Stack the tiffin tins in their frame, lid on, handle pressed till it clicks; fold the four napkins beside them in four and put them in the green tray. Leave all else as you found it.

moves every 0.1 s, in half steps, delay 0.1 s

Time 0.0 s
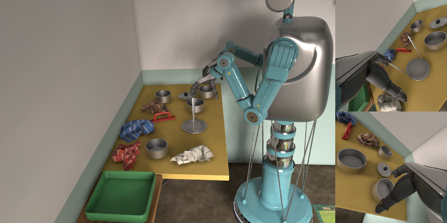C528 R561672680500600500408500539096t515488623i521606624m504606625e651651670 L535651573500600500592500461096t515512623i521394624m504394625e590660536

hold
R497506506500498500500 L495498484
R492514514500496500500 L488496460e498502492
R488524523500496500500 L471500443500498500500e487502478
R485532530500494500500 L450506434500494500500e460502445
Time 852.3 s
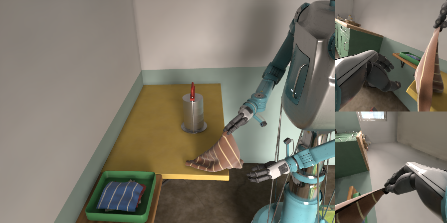C528 R547650488420550467488434426000t514541625i523548625m504549626e623633585 L571695476420544542552516584043t515482624i521424625m504424625e665630452

R497500476 L497500476 B499488500
R496500474e490500476 L495500475 B500487500
R494500471e489498474 L493500472 B500486500
R493500469e491498473 L493500469 B499485500
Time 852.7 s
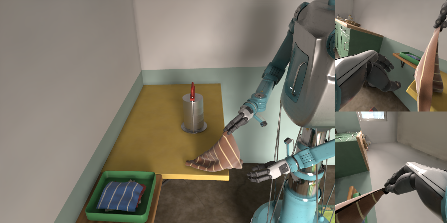C528 R547650488420550467488434426000t514541625i523548625m504549626e623633585 L571695477420544542552516584043t515482624i521424625m504424625e667630454

R494500471e492500470 L495500468 B499485500
R496500470e492500470 L496500470 B499485500
R492500467e492498470 L493500469 B499484500
R492500467e491496468 L492500467 B499484500
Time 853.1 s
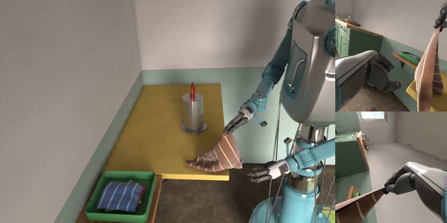C528 R548650488420550467488434426000t514541625i523548625m504549626e622633585 L571695477420544542552516584043t515482624i521424625m504424625e668630457

R494500471e493496469 L493500469 B500485500
R496500470e494496471 L494500471 B500486500
R494500471e494496471 L494500471 B499486500
R494500474e494496474 L495500473 B499487500
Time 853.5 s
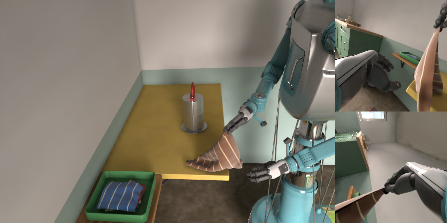C528 R547650488420551467488434426000t514541625i523548625m504549626e622632586 L571695477420544542552516584043t515482624i521424625m504424625e668630460

R496500477e495496475 L497500476 B499488500
R497500479e497496479 L497500479 B500489500
R498500480e496496481 L495500480 B500491500
R497502483 L495500484 B500493500
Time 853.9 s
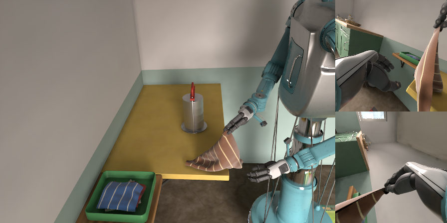C528 R547649488420550467488434426000t514541625i523548625m504549626e622631586 L571695477420544542552516584043t515482624i521424625m504424625e669629462

R499500487 L497500488 B499494500
R498500492 L499500491 B500495500
R500500496 L500500496
hold
